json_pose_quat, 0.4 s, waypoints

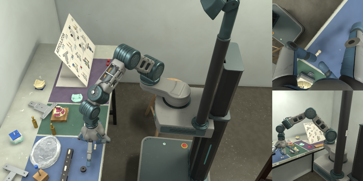R 461 317 26, 0 0 -100, 100 -2 0, 13, tips 0 -16 128, 124 0 138, 0 16 128, -124 0 138. Base. Camera 191 1115 1221, 6 -71 -70, -99 -10 2
{"arm": {"position": [0.461, 0.317, 0.026], "rotation": [0.002, -0.714, -0.700, 0.000], "gripper": 0.013, "thumb": [0.000, -0.016, 0.128], "index": [0.124, 0.000, 0.138], "middle": [0.000, 0.016, 0.128], "ring": [-0.124, 0.000, 0.138]}, "base": [0.000, 0.000, 0.000]}

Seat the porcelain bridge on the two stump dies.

{"arm": {"position": [0.460, 0.317, 0.000], "rotation": [0.002, -0.708, -0.706, 0.000], "ring": [-0.123, 0.000, 0.139]}}
